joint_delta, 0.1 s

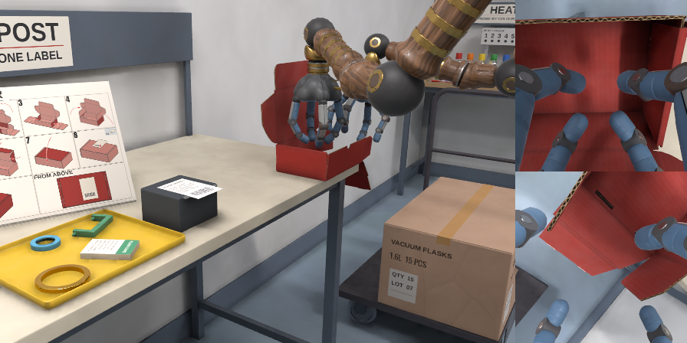R joints 58 24 -59 94 44 -99 10, 645 -260 919, 5 39 -92, 100 -1 5, 143, tips 0 -82 179, 58 0 178, 0 81 179, -69 0 181. L joints 5 29 -43 87 20 -108 -5, 645 -22 943, 0 0 -100, -70 71 0, 51, tips 0 36 179, 35 0 179, 0 -35 178, -27 0 176. Torso joints 533. Base. Camera -36 1197 1264, 56 -78 -29, -81 -59 0

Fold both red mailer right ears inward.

R495498498501493503505529t500485500i540500500m500518500r470500498 L501489497482491528493527t500514500i515500500m500485500r477500503
